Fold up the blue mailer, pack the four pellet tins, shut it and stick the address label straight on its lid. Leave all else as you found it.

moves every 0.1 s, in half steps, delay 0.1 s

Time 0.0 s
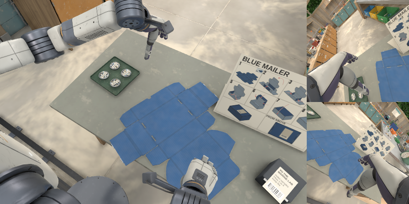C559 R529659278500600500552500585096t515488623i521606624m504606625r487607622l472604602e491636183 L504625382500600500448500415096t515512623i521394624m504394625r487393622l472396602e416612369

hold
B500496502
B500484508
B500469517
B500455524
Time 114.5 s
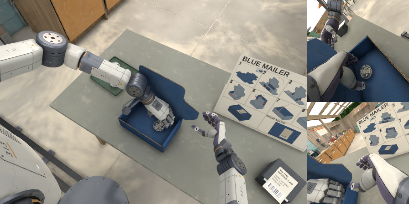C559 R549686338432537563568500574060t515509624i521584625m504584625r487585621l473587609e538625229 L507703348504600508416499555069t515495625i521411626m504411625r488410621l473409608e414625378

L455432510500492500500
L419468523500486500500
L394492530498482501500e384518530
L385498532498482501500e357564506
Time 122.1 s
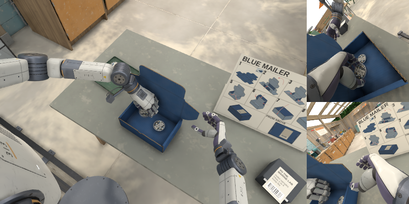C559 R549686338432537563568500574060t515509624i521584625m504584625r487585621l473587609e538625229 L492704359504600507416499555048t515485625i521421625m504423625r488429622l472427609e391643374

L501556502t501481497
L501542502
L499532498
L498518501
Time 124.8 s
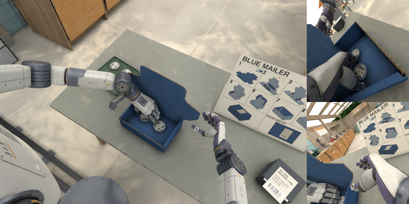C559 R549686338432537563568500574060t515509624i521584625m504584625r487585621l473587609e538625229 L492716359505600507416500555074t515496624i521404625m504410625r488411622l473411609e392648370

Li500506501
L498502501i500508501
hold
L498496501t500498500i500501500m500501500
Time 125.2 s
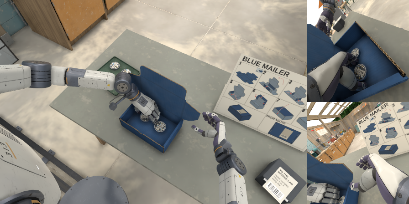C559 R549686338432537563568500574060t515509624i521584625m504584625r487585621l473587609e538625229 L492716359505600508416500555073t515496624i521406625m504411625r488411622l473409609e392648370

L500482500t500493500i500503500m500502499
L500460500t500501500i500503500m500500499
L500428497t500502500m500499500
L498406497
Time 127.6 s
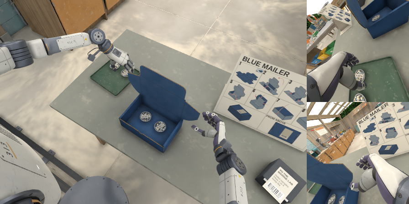C559 R549686339432537563568500574060t515509624i521584625m504584625r487585621l473587609e538625229 L461705422500600503404499528070t515495624i521411625m504410625r488411622l473409609e378635382

L505504516
hold
L500500500501500502500
hold
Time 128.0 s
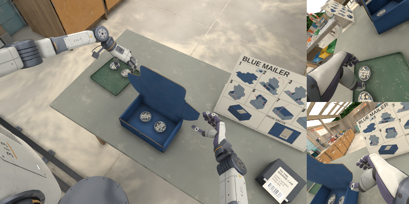C559 R549686338432537563568500574060t515509624i521584625m504584625r487585621l473587609e538625229 L463707427501600503404500527070t515495624i521411625m504410625r488411622l473409609e384634382

hold
L501514502
L502534503
L504544502
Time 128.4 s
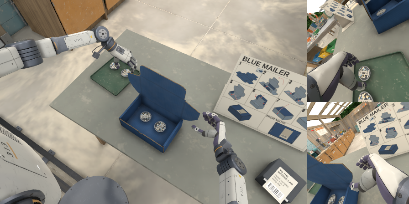C559 R549686338432537563568500574060t515509624i521584625m504584625r487585621l473587609e538625229 L463708427500600504404499527070t515495624i521411625m504410625r488411622l473409609e385635382

L503542500
L500530500
hold
hold
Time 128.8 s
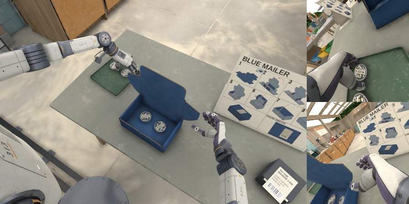C559 R549686339432537563568500574060t515509624i521584625m504584625r487585621l473587609e538625229 L464715427500600504404499527069t515495624i521411625m504411625r488411622l473409609e391636380

hold
Lt500499500i500502500m500501500r500501500l500501500
Lt500488500i500512500m500512500r500512500l500512501
Li500513500
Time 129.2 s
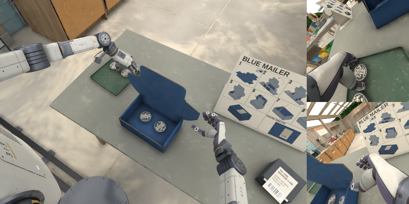C559 R549686338432537563568500574060t515509624i521584625m504584625r487585621l473587609e538625229 L464716427501600504404500527070t515495624i521411625m504411625r488411622l473410609e391637380

L498504501t500489500i500512500m500512500r500511500l499508499
Lt500497500i500502500m500501500r500504500
Lt501490499i500505500m500501500
Lt501482497i500509499m500502499
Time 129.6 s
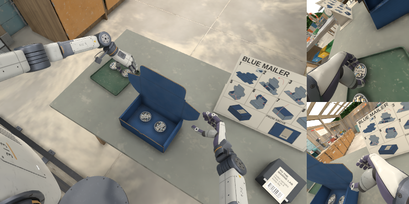C559 R549686338432537563568500574060t515509624i521584625m504584625r487585621l473587609e538625229 L464715427501600504404500527051t515486625i521419625m504421625r488424622l472421609e392636380

Lt501482497i500510499m500504499
Lt501481496i500514498m500508498r500503500l500503500
Ll500504500
hold
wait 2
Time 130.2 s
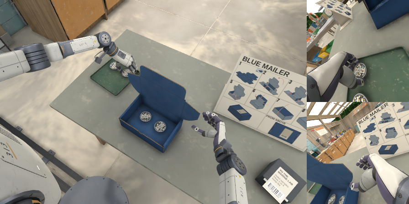C559 R549686338432537563568500574060t515509624i521584625m504584625r487585621l473587609e538625229 L464715427501600504404500526048t515483624i521419625m504421625r488427622l472425609e392636380

L497504500
L497502500
L497482500
L496448495
L485428478
L469430451500504500500
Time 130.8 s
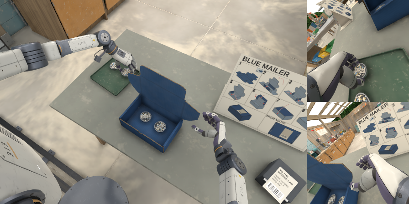C559 R549686339432537563568500574060t515509624i521584625m504584625r487585621l473587609e538625229 L464711427500600504404499526047t515483624i522419625m504422625r488427622l472425609e387636381

L454442422500506500500
L447448407500506500500
L441450396497508500500
L440450395497508500500
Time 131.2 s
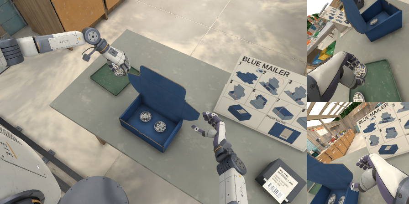C559 R549686339432537563568500574060t515509624i521584625m504584625r487585621l473587609e538625229 L456698413500600505404499529047t515483624i522419625m504422625r488427622l472425609e364632383

L447452397497508500500
L458458398497508500500
L486468401498508501500
L524482407498508501500
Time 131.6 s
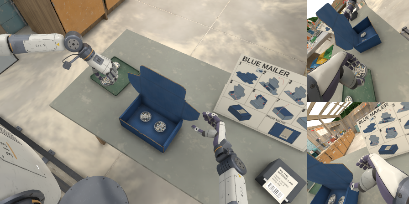C559 R549686338432537563568500574060t515509624i521584625m504584625r487585621l473587609e538625229 L445689392501600504406499535047t515483624i522419625m504422625r488427622l472425609e346625381

L559494413500508500500
L584504416499508498500
L595508417499508498500
L600510416498508501500
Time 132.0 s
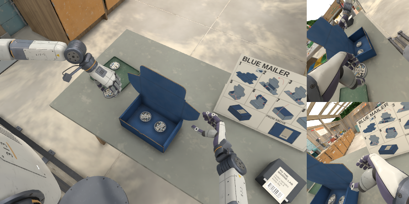C559 R549686338432537563568500574060t515509624i521584625m504584625r487585621l473587609e538625229 L454687374501600504408499540047t515483624i522419625m504422625r488427622l472425609e352629381

L600508416500508500500e603542492
L597508416500508500500
L598508415500508500500
L598508418500506500500
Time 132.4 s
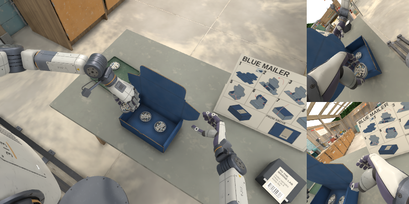C559 R549686339432537563568500574060t515509624i521584625m504584625r487585621l473587609e538625229 L474689356500600503411499545047t515483624i522419625m504422625r488427622l472425609e373639379

L593508421500506497500
L582506430500506497500e589514471
L562506443500506500500
L543502464
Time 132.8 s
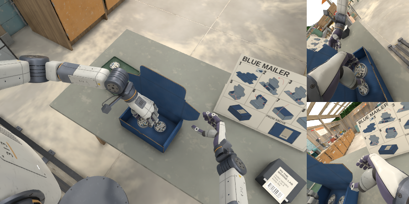C559 R549686338432537563568500574060t515509624i521584625m504584625r487585621l473587609e538625229 L493690340501600503413499549047t515483624i522419625m504422625r488427622l472425609e394644373

L522502480
hold
hold
Li498514499m501507499
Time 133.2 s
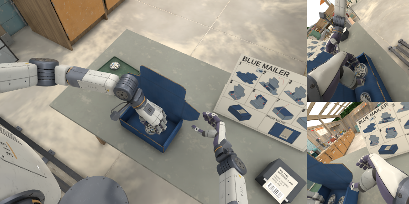C559 R549686338432537563568500574060t515509624i521584625m504584625r487585621l473587609e538625229 L499691334500600503414499550047t515483624i522419625m504422625r488427622l472425609e401645370

hold
hold
L503502500
L503512500
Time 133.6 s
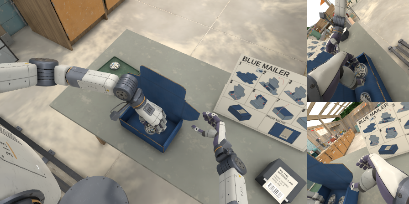C559 R549686338432537563568500574060t515509624i521584625m504584625r487585621l473587609e538625229 L499691335501600503414499550048t515483624i521420626m504422625r488427622l472425609e401645370

L504542499
L507572499
L507590502
L505588503
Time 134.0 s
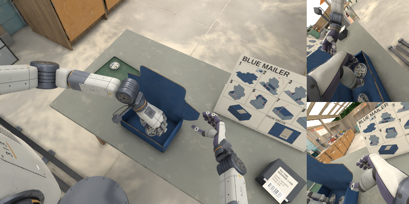C559 R549686338432537563568500574060t515509624i521584625m504584625r487585621l473587609e538625229 L500699335500600503414499550048t515483624i521420626m504422625r488427622l472425609e401648367

L501574502
L500556503e503510488
L505532509
L510514515
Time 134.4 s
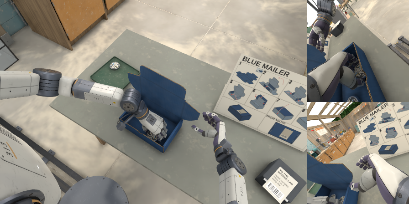C559 R549686338432537563568500574060t515509624i521584625m504584625r487585621l473587609e538625229 L501714335500600503414499550048t515483624i520420626m504422625r488427622l472425609e402652362

L511504514
L507504512
hold
hold
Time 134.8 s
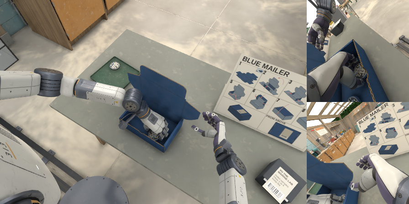C559 R549686338432537563568500574060t515509624i521584625m504584625r487585621l473587609e538625229 L503716337501600503414500550048t515484624i521420626m504422625r488427622l472425609e404651362

hold
hold
hold
L500500500500500500500
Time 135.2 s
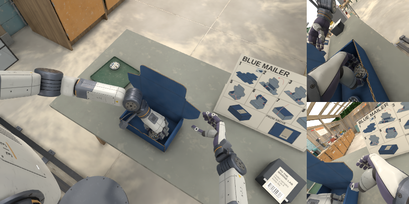C559 R549686338432537563568500574060t515509624i521584625m504584625r487585621l473587609e538625229 L503716338501600503414500550048t515484624i520420626m504422625r488427622l472425609e404651362

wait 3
Lt500488498i500508499m500504499
L498502501501500502500t500498500i500501500m500501500
L498504501t500502500i500498500m500498500r500498500l500498500
Lt500503500i500496500m500496500r500496500l500496500
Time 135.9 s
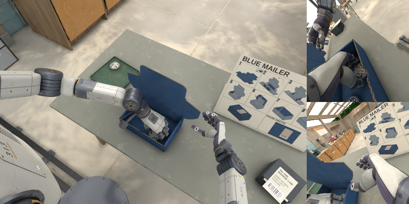C559 R549686338432537563568500574060t515509624i521584625m504584625r487585621l473587609e538625229 L503716338501600503414500550049t515484624i521419626m504422625r488427622l472425609e403651362

Lt500508500i500492500m500492500r500488500l500489500
Lt500512500i500488500m500490500r500486500l501487500
Lt500508500i500487499m500493500r500488500l501491500
Li500490499
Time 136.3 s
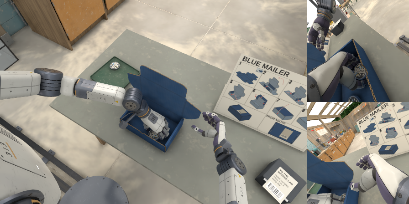C559 R549686338432537563568500574060t515509624i521584625m504584625r487585621l473587609e538625229 L503716338501600503414500550064t515492624i521413626m504414625r488416622l472414609e403651362

Ll500498499
Li500504500
Li500507500
Lm500499500
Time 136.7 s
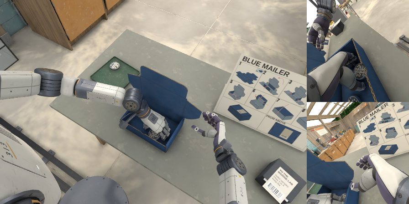C559 R549686338432537563568500574060t515509624i521584625m504584625r487585621l473587609e538625229 L503716338501600503414500550073t515496624i521405625m504411625r488410622l473410608e403651362

L500500500
hold
L500492500
L500476500
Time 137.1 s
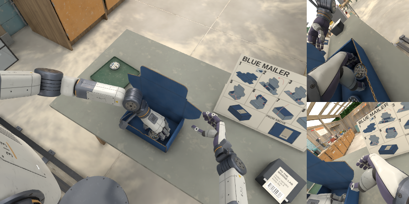C559 R549686338432537563568500574060t515509624i521584625m504584625r487585621l473587609e538625229 L503715338501600503414499550071t515496624i521411625m504410625r488410622l473409608e403651362

L501452502
L501422502
L497406502
L489400509499498496500
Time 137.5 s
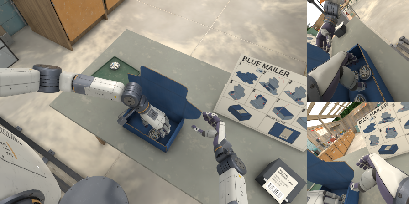C559 R549686338432537563568500574060t515509624i521584625m504584625r487585621l473587609e538625229 L503704338501600503414499550071t515496624i521411625m504410625r488410622l473409608e403649365

L469420525497494490500e454478539
L436450551492490481500
L407478573489488476500
L393492581486486470500
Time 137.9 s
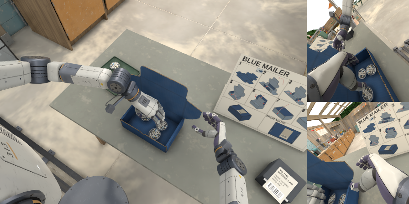C559 R549686338432537563568500574060t515509624i521584625m504584625r487585621l473587609e538625229 L494690345510599500412509546071t515496624i521411625m504410625r488410622l473409608e392645373

L393494581488484469500e339478512
L395496580486484470500
L396494582486484470500
L398494580486484470500e373470475
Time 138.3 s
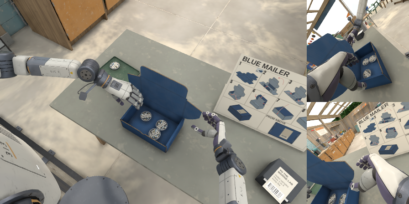C559 R549686338432537563568500574060t515509624i521584625m504584625r487585621l473587609e538625229 L473688361532595494412532534071t515496624i521411625m504410625r488410622l473409608e360641376

L398496580489484470500e388488451
L398498580489484470500e404508433
L401498581488484471500e422518427
L411500578489480476500
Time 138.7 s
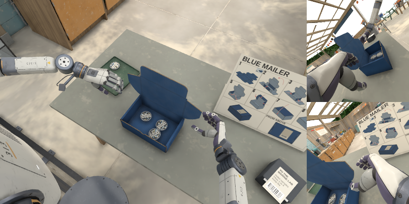C559 R549686339432537563568500574060t515509624i521584625m504584625r487585621l473587609e538625229 L453686377552585491418553521071t515496624i521411625m504410625r488410622l473409608e337638367

L427502573489478483500
L450510565491474492500
L471514556490470500500
L490516549489468509500
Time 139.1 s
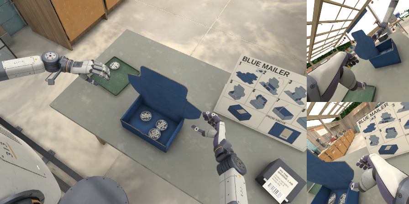C559 R549686338432537563568500574060t515509624i521584625m504584625r487585621l473587609e538625229 L441686392562578494422562504071t515496624i521411625m504410625r488410622l473409608e327640357

L503516546491466515500
L510516545491466517500
L509516541491466517500
L508514537492470516500
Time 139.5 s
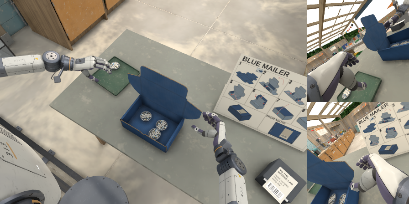C559 R549686338432537563568500574060t515509624i521584625m504584625r487585621l473587609e538625229 L441690402554584502418553481071t515496624i521411625m504410625r488410622l473409608e327636361

L508512529494476512500
L508510527495478509500
L507510525493478511500
L504508528494480512500
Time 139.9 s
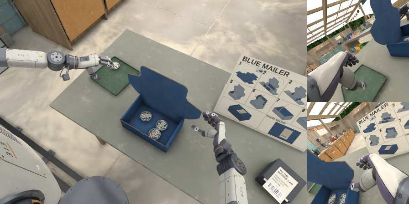C559 R549686338432537563568500574060t515509624i521584625m504584625r487585621l473587609e538625229 L443692408546589507419545463071t515496624i521411625m504410625r488410622l473409608e331626372

L501510527494480512500
L504514530494476512500
L507518535492472516500
L509518541491468517500
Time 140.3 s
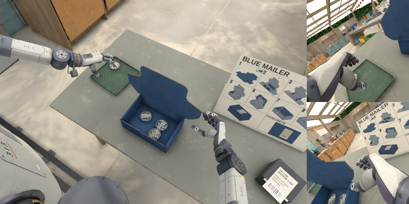C559 R549686338432537563568500574060t515509624i521584625m504584625r487585621l473587609e538625229 L443694414537592510423537448071t515496624i521411625m504410625r488410622l473409608e338614382

L509518544489466519500
L509520544490466520500
L512518544490466520500
L512518544491466517500
